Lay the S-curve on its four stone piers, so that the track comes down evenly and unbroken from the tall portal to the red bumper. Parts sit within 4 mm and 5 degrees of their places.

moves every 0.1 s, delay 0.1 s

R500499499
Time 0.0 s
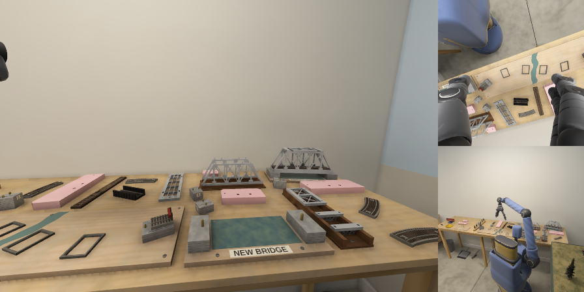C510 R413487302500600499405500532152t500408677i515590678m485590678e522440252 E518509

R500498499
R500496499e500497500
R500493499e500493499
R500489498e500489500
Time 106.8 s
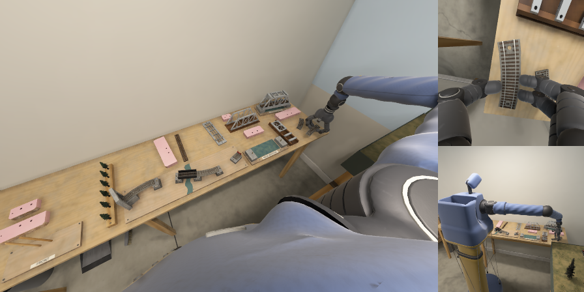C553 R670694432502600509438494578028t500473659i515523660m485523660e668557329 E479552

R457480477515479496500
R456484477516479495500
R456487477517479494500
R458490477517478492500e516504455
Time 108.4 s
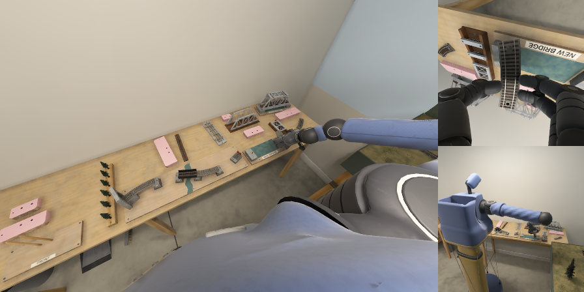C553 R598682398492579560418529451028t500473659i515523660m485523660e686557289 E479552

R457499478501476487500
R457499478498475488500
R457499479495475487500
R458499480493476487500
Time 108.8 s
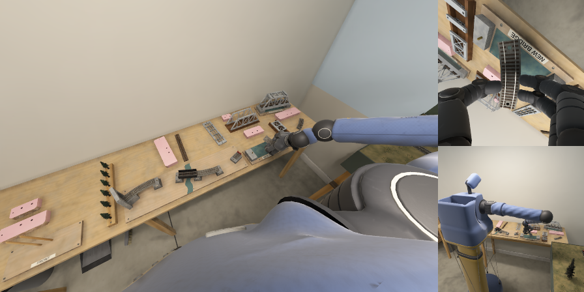C553 R579682389485582555449541425028t500473659i515523660m485523660e683557298 E479552

R458500480491477488500
R458500481488477489500
R458500481487477489500e468497560
R457500481487477489500e460494565
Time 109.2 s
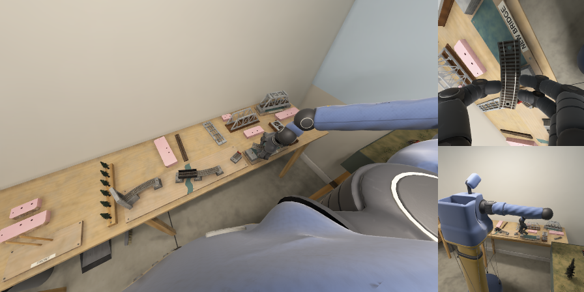C553 R561683380483591537486535408028t500473659i515523660m485523660e675559318 E479552

R457501481487477489500e455497565
R457503480486478490500e454505560
R456504479487479491500i500493497m500491495e451509556
R455505478488479492500
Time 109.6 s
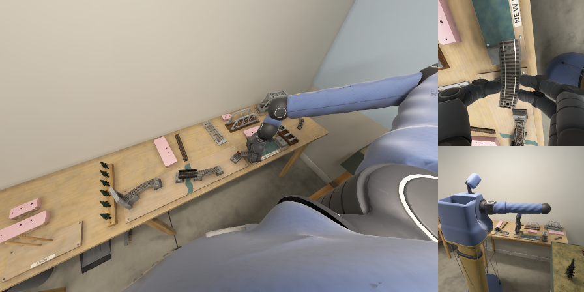C553 R544684371488598515522517404028t500473659i515523660m485523660e657558344 E479552

R454508478490480493500
R455513479492482494500
R459518481494485496500
R473518486497489498500
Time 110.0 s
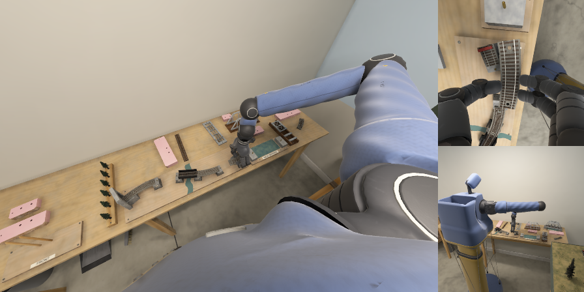C553 R525689362495600499550502413028t500473659i515523660m485523660e632562367 E479552

R487516492499494499500e485510509
R497509496500497500500e495504502
hold
hold
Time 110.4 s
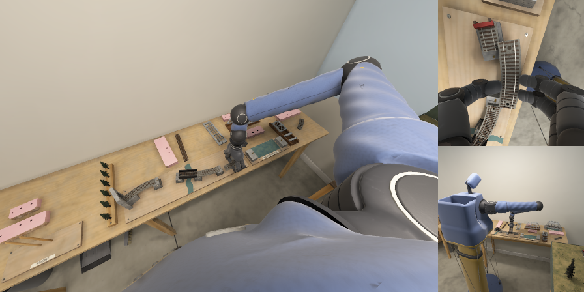C553 R520695359497600497557499418028t500473659i515523660m485523660e621566373 E479552

R499499499
hold
hold
R499499499
hold
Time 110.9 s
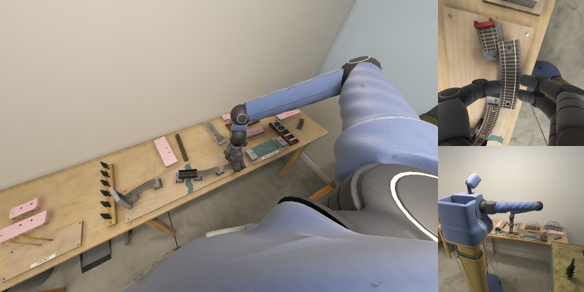C553 R520696359497600497557500418028t500473659i515523660m485523660e621566373 E479552

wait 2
R495500501
R490501503501500499500
R484501505503500497500
R482502506504500496500
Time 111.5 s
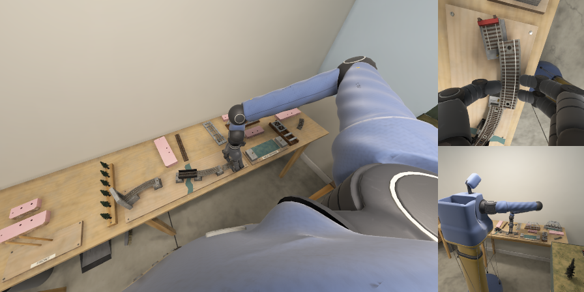C553 R517696361498600498557500418028t500473659i515523660m485523660e618567375 E479552

R484503505503500497500
R489503503501500498500
R496503500
R499503499
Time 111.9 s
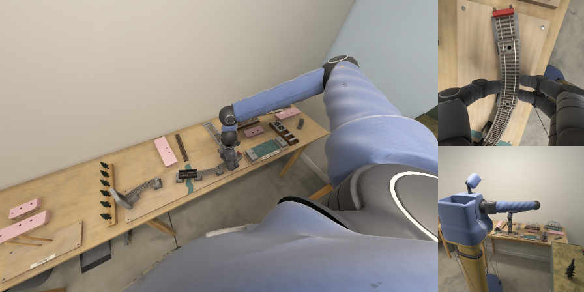C553 R512698363502600501557500418028t500473659i515523660m485523660e608568380 E479552

R499502498501500500500
R497501497
R497501497
R498503498
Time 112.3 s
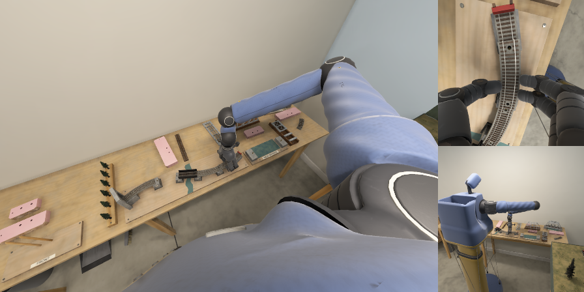C553 R511699363502600502557500418028t500473659i515523660m485523660e606569380 E479552

R499503499
R500503499
R500502499499500502500
R500502499498500503500
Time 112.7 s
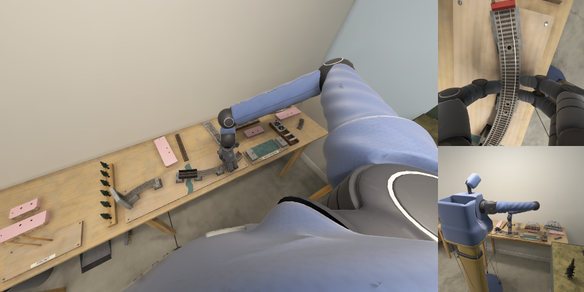C553 R511701363501600501557500418028t500473659i515523660m485523660e606570380 E479552

R500501499498500503500
R500501499498500503500
hold
hold
